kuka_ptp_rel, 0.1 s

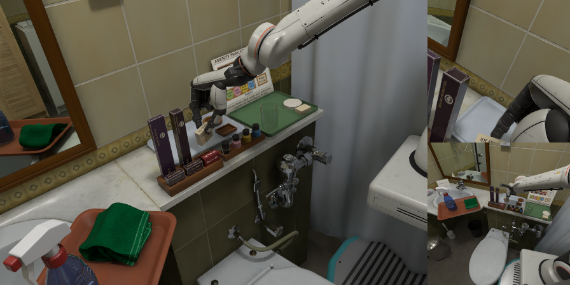R joints -37 6 115 136 -22 -94, 585 360 108, 15 25 -96, 99 3 16, 3, tips 22 48 176, 23 80 177, 9 64 89, -14 61 80, -31 59 72. Torso joints 390. Base. Camera -34 878 577, 63 -55 -55, -71 -69 -12

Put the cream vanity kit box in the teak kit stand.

PTP_REL {A1 0.38, A2 0.22, A3 0.05, A4 4.74, A5 0.98, A6 -1.68}
GRIP(0.0)
